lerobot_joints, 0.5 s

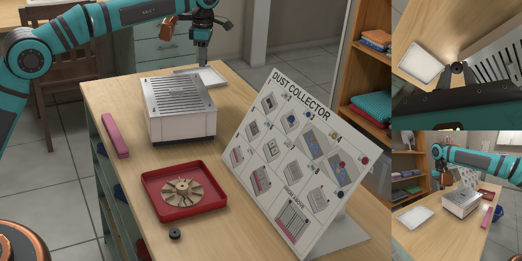R joints 19 26 58 0 95 -144, 864 -279 165, 1 0 -100, -82 -58 0, 27. Camera -144 -1240 775, 60 59 -54, 70 -71 1
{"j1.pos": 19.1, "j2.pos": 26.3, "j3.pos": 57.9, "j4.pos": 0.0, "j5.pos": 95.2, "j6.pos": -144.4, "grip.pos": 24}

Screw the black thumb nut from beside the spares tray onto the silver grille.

{"j1.pos": 19.7, "j2.pos": 22.6, "j3.pos": 65.1, "j4.pos": -0.2, "j5.pos": 92.2, "j6.pos": -154.9, "grip.pos": 0}
